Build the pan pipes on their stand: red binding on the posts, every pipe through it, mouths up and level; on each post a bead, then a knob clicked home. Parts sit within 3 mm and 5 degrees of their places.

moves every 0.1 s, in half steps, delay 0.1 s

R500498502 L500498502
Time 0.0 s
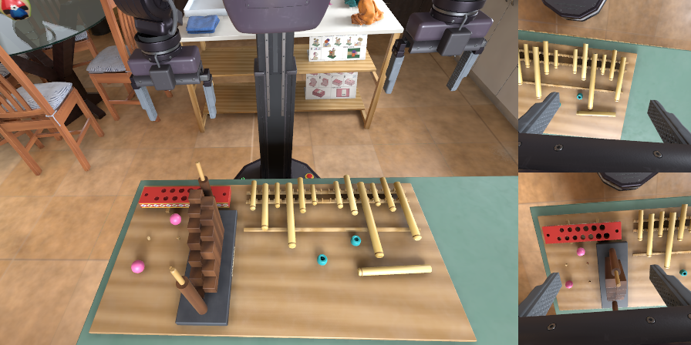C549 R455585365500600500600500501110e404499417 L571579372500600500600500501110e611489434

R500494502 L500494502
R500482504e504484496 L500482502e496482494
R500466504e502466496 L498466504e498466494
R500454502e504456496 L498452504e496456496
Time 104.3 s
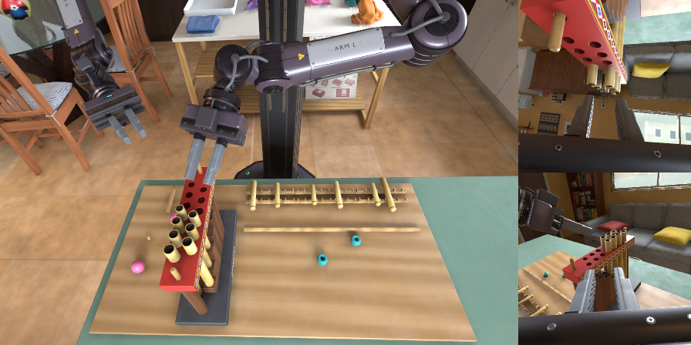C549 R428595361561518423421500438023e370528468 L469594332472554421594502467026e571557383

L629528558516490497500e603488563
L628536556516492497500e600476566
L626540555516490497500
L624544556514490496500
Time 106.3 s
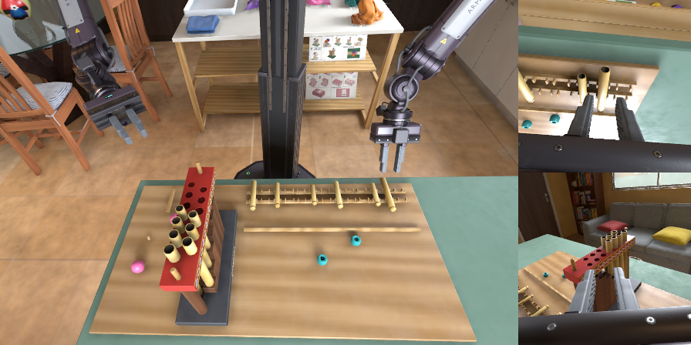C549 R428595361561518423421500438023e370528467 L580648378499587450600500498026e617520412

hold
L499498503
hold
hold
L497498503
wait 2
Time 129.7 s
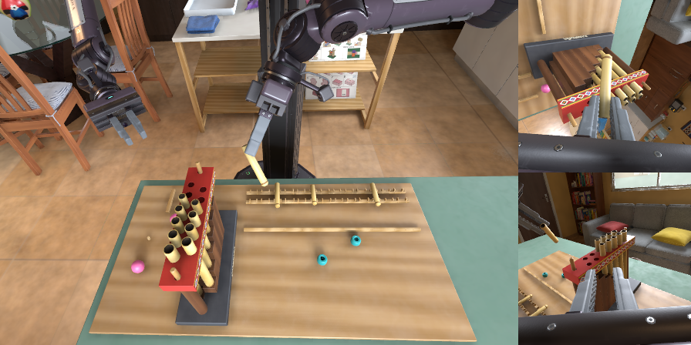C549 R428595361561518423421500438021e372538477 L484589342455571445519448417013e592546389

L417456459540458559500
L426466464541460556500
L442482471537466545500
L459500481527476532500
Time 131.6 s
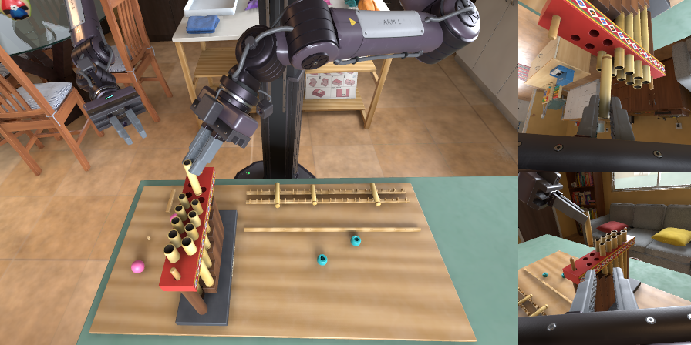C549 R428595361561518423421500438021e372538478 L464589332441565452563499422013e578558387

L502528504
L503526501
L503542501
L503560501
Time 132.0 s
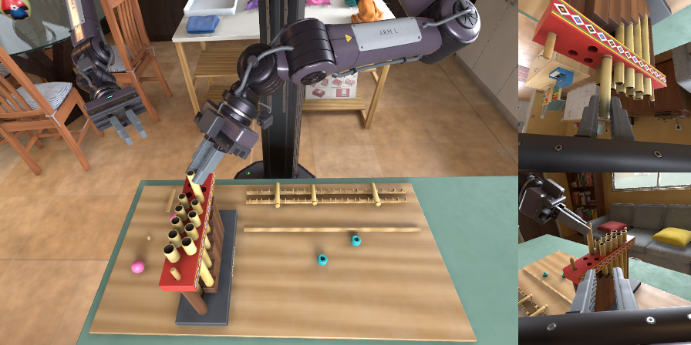C549 R428595361561518423421500438021e372538478 L464597332441565452563499422013e579559389

L503558501
L503544503
L503524503
hold
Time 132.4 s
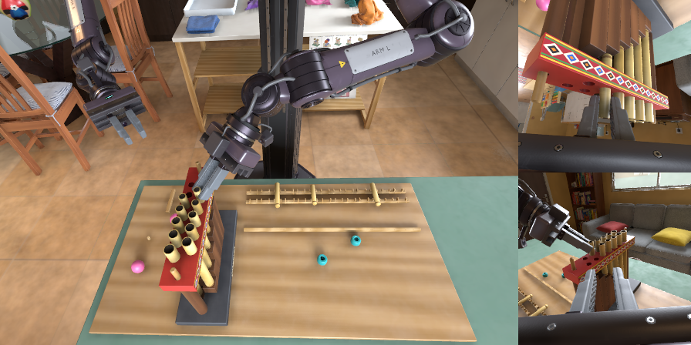C549 R428595361561518423421500438021e372538478 L464607332441565452563499422013e579561391

L501500502
L501498502
L501498502500500500510
L501498502500500500507
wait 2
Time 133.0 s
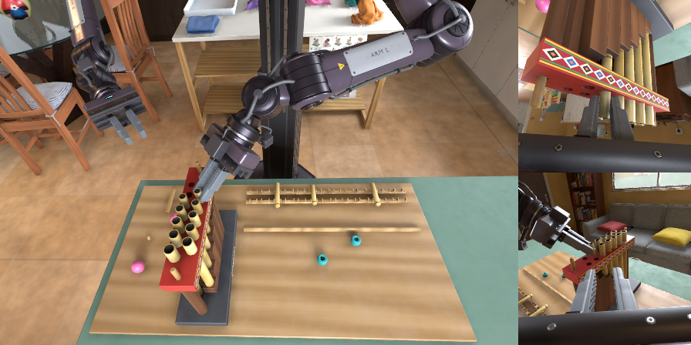C549 R428595361561518423421500438021e372538478 L464607332441565451563499422021e579561391

L503496503
L506488504
L509476507
L514456512
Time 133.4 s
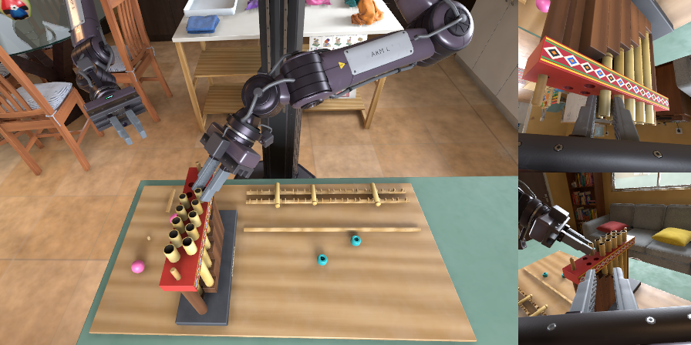C549 R428595361561518423421500438021e372538478 L464605332441565452563499422020e580561391

L522444517500498500505
L535454535507488497500e521482498
L549478553515476494500
L562516569521464493500
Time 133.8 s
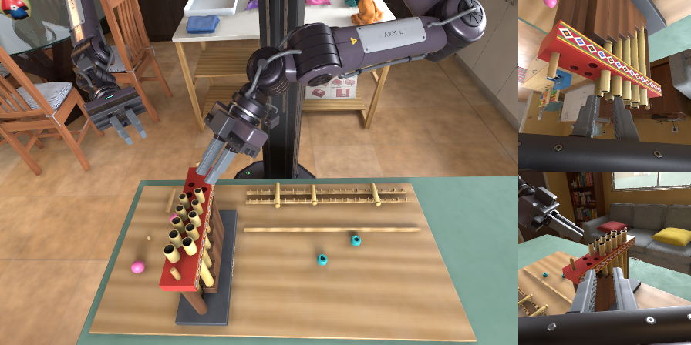C549 R428595361561518423421500438021e372538478 L470596338445567450568501427025e585558391

L573556584524456490500
L573578589522456491500
L569588586518458492500
L565596581514458492500e524502525
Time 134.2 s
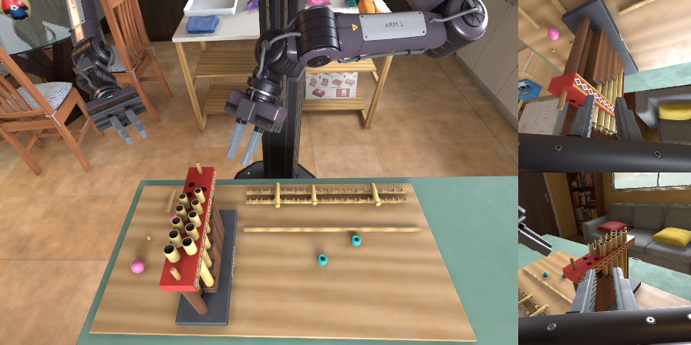C549 R428595361561518423421500438021e372538477 L485608355466579448587506452025e590561400

L561600576511458491500e515490504
L558606569511458491500e498492490
L552608565511458491500e479504481
L540604553508466492500e468514481
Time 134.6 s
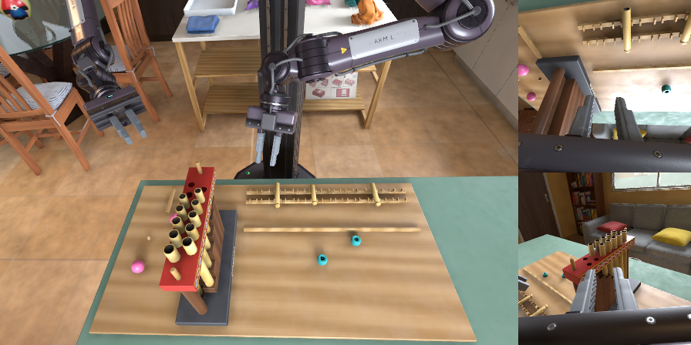C549 R428595361561518423421500438021e372538477 L498631371488585448598503483025e590560398

L527592538505476496500
L516564522501488497500
L507534510500496500500
L502514504
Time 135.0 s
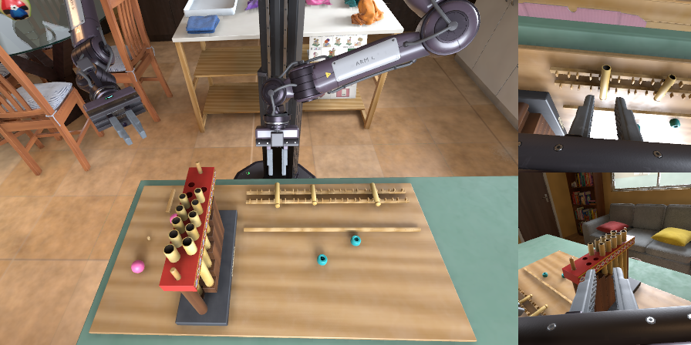C549 R428595361561518423421500438021e372538477 L503648377499586449600500498025e585562395

hold
hold
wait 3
L502500504
hold
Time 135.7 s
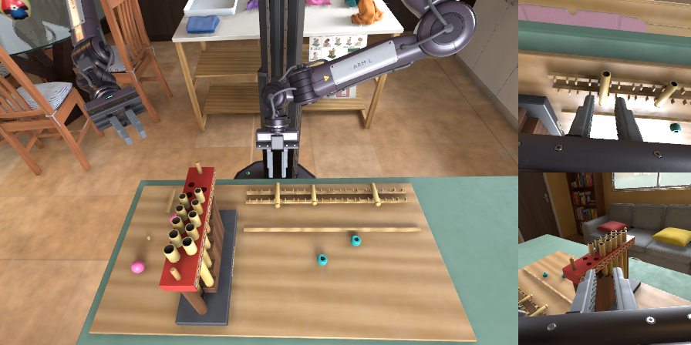C549 R428595361561518423421500438021e372538477 L503649378499586450600500498025e584562396

L501500502
hold
hold
L503516501
L502532499
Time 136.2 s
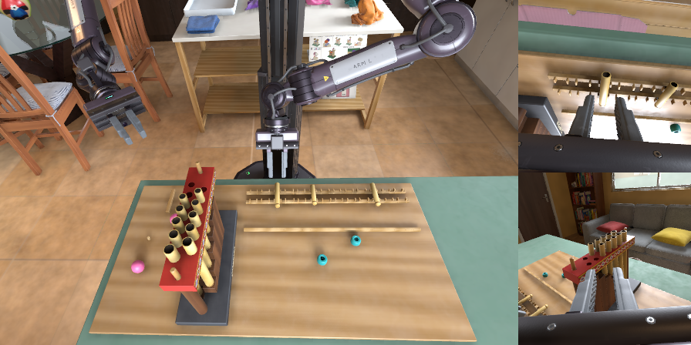C549 R428595361561518423421500438021e372538477 L503649378499586450600500498025e584562396

L500540500
L501542502
L501532502
L503520501
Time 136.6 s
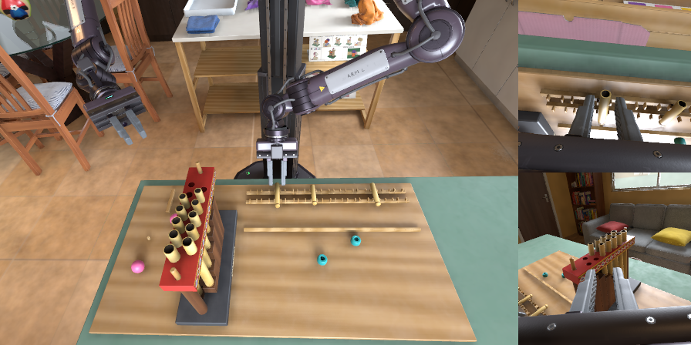C549 R428595361561518423421500438021e372538477 L503659378499586450600500498025e581564395

hold
hold
L503500501500500500475
L503500501
hold
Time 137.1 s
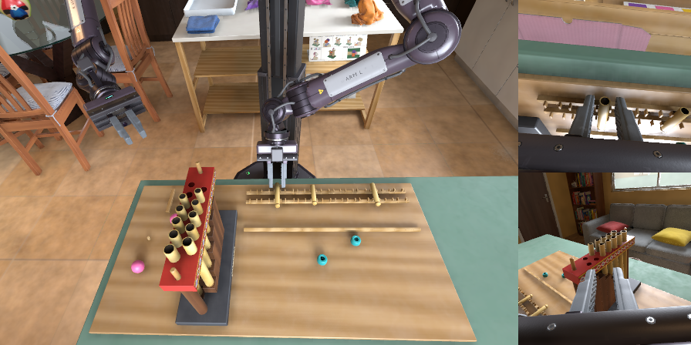C549 R428595361561518423421500438021e372538477 L503660377499586450600500498025e580565395

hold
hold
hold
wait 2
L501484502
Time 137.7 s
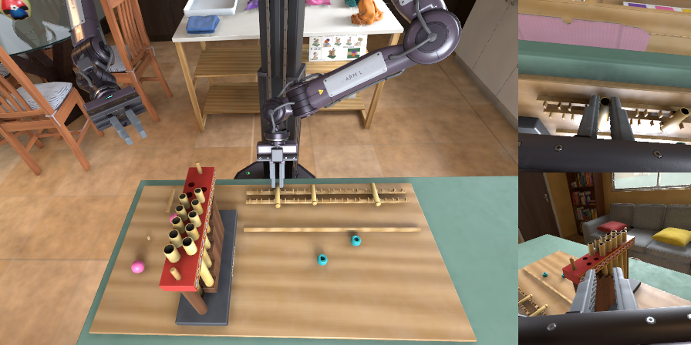C549 R428595361561518423421500438021e372538477 L503660377499586450600500498012e580565395

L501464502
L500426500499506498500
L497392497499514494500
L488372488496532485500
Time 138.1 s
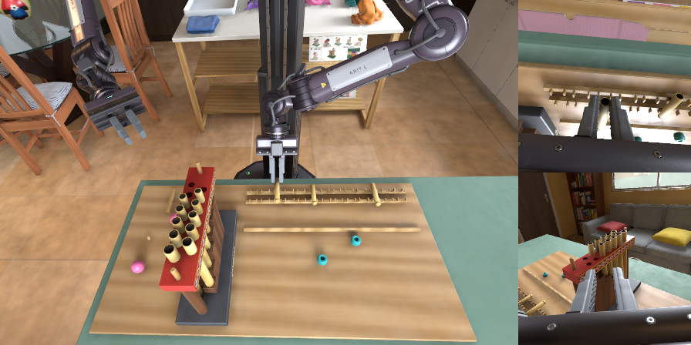C549 R428595361561518423422500438021e372538477 L502648377498586450600499495013e586562397

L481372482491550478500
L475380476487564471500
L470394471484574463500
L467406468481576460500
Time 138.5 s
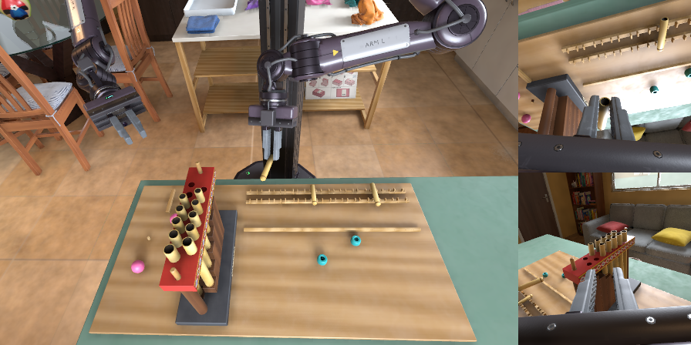C549 R428595361561518423421500438021e372538477 L497622373493584446588480457012e590564404

L465414465479576461500
L462420462478574459500e457546521
L460426463475574456500e441544514
L458432462472572455500
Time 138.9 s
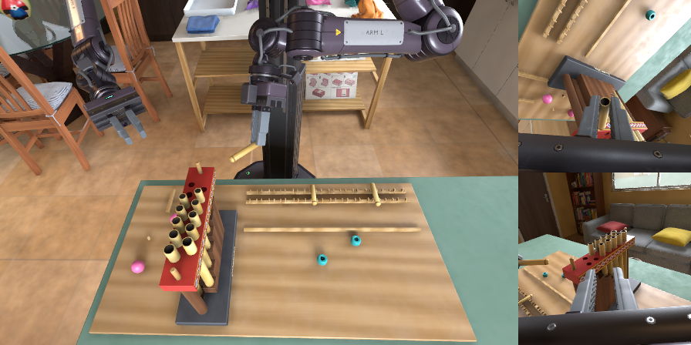C549 R428595361561518423421500438021e372538477 L489603365484578439541449424012e581573409

L456438458472570455500
L455444456471570453500
L456450458470568454500
L457456460467566453500
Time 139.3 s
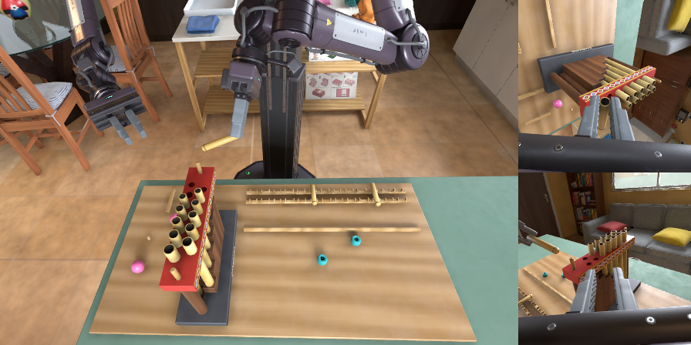C549 R428595361561518423421500438021e372538477 L479590355476571434478430432012e569575403

L457460460466564451500
L458466462464564450500e499410400
L460472463464562450500
L465478465462560451500
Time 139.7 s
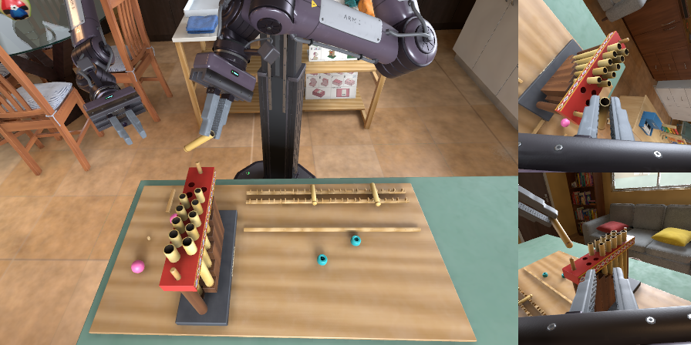C549 R428595361561518423421500438021e372538477 L468582346468563430427436476012e568558382

L467482468461558449500
L470490471458556448500
L471494473456554449500
L476504475461546454500
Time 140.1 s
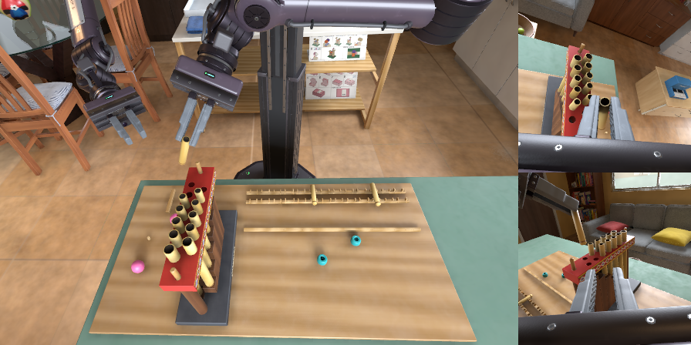C549 R428595361561518423421500438021e372538478 L461580338460555427408471528012e567532369

L481512482469536463500
L491516489480522478500
L498516496
L501510502499502498500
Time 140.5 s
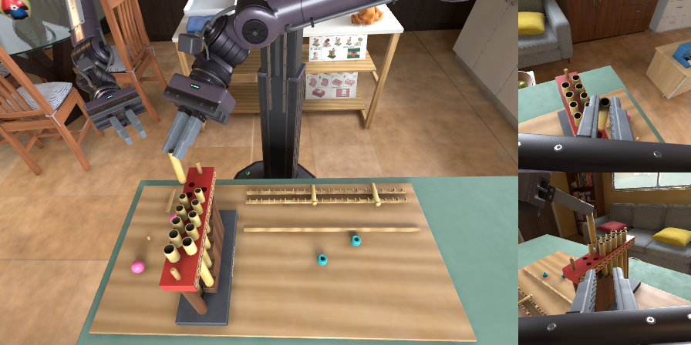C549 R428595361561518423421500438021e372538478 L457583334456550426414500551012e564523367

hold
L503498503
hold
hold
hold
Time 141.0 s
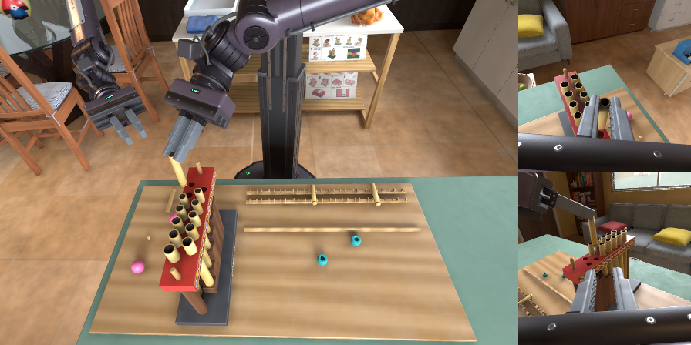C549 R428595361561518423421500438021e372538478 L457583334456550426414500551012e564523367

L503512501
L503526501
L503530501
L503530501
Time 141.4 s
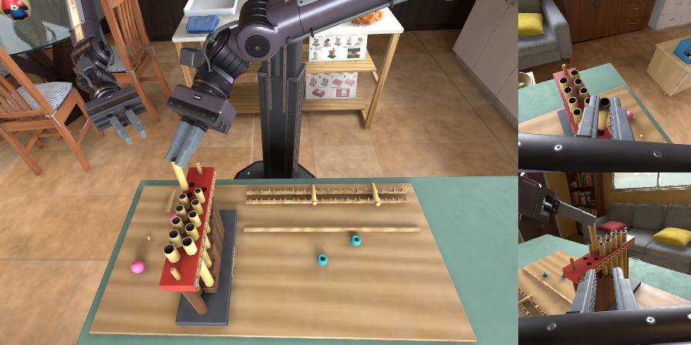C549 R428595361561518423421500438021e372538478 L457588334456550426414500551012e563523366

L502528504
L503526503
L503540501
L503556501502500499500
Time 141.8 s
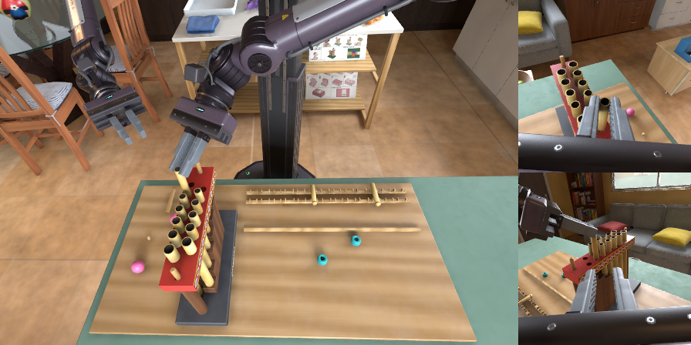C549 R428595361561518423421500438021e372538478 L457596334456550426414500551012e559524366

L503552501
L501540502
L503522503
hold
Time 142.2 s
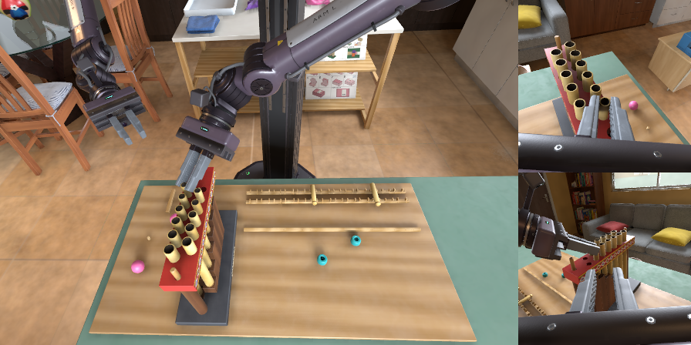C549 R428595361561518423421500438021e372538478 L456605334456551426414500551012e555526366

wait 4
L504500500
hold
hold
L504500500500500500510
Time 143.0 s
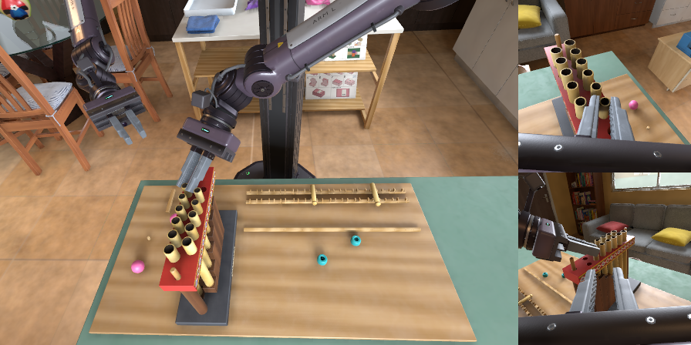C549 R428595361561518423421500438021e372538478 L457605334456551426414500551012e555525366

L504500500500500500507
hold
hold
L503498501
hold
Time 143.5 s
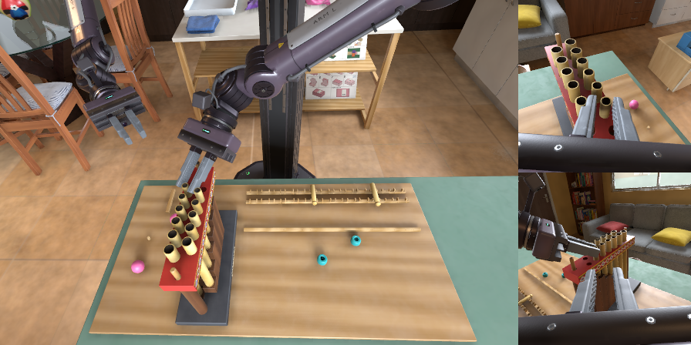C549 R428595361561518423421500438021e372538478 L457605334456551426414500551019e555525366

L504492505
L506482508
L508466514
L512450519
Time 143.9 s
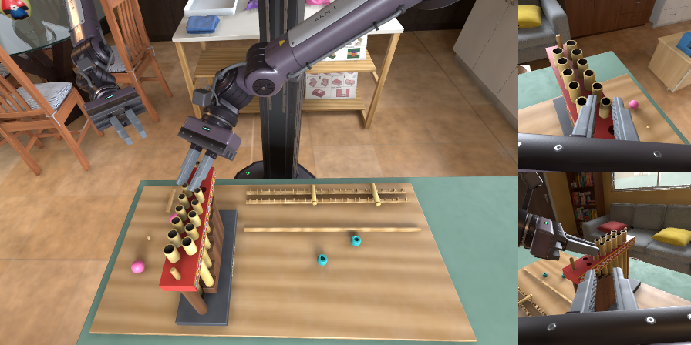C549 R428595361561518423421500438021e372538478 L458603335456551426414500551019e558524366

L530448524506492508505
L553460532517476525500
L571480535529460542500
L581500533534450553500
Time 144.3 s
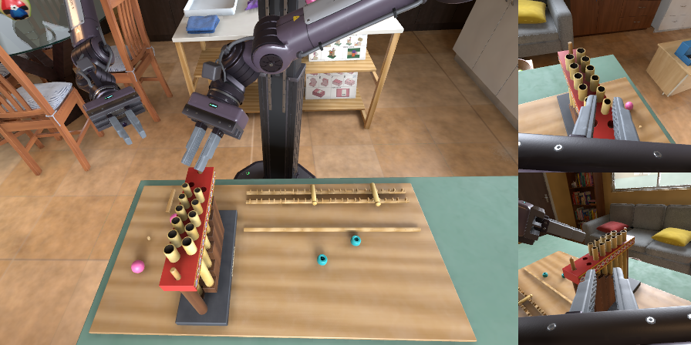C549 R428595361561518423422500438021e372538478 L465593341458552426410484540024e572527370

L586514533535446557500
L590522533536444559500
L597530533534444559500
L602536535531442558500
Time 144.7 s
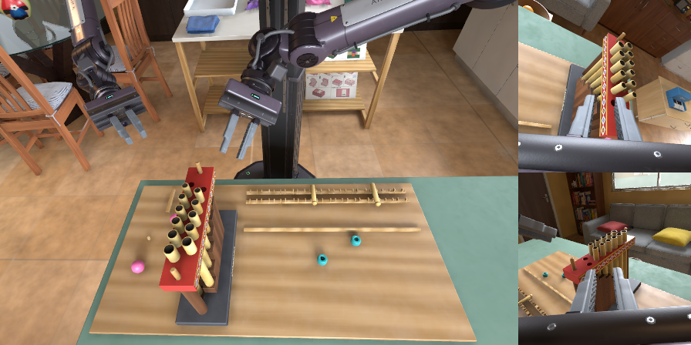C549 R428595361561518423421500438021e372538478 L485596348466556425420441492024e586528376

L604538536529442557500e534506524
L606540535525444554500e544534542
L608544534524442555500e561548565
L613548535522440556500e571536579
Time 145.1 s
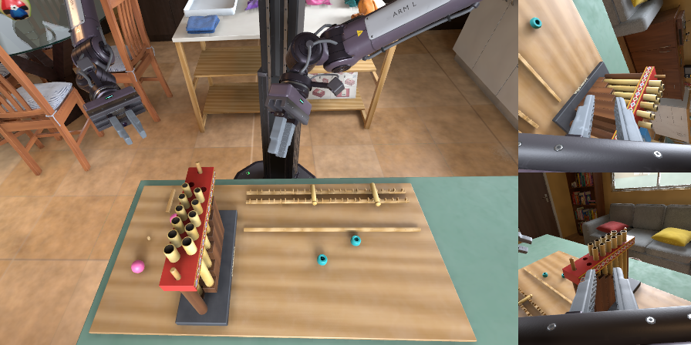C549 R428595361561518423421500438021e372538477 L507606356473560425464421450024e597534386

L617550535520438557500e564512573
L615554536521438559500
L611558535519438559500
L606558533518436558500
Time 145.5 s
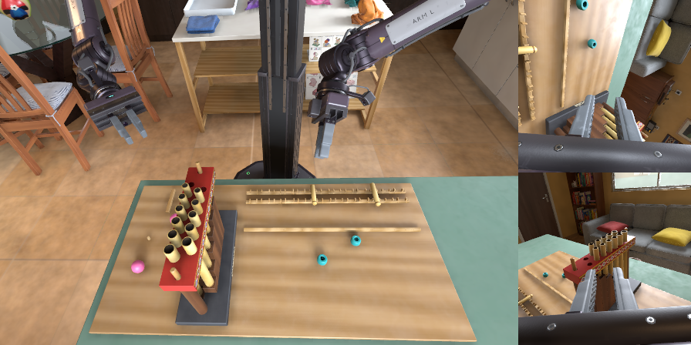C549 R428595361561518423421500438021e372538477 L533617363482563424527429435024e609533400

L600558531516436558500
L593558530514434559500
L588558528512434558500
L583558526512434558500
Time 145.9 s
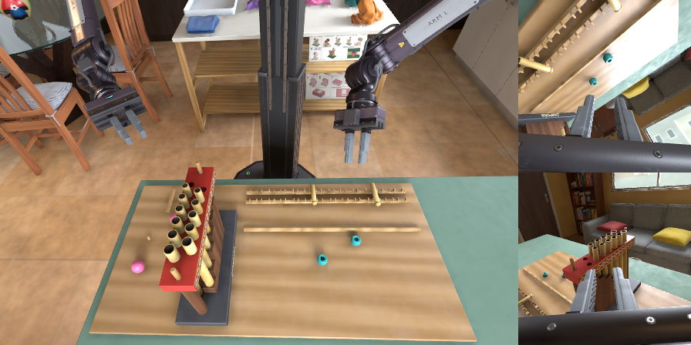C549 R428595361561518423421500438021e372538477 L555630369490565425581461456024e612532405

L573562523510438554500
L559566521505448543500
L540560513504464529500
L520542507502482514500
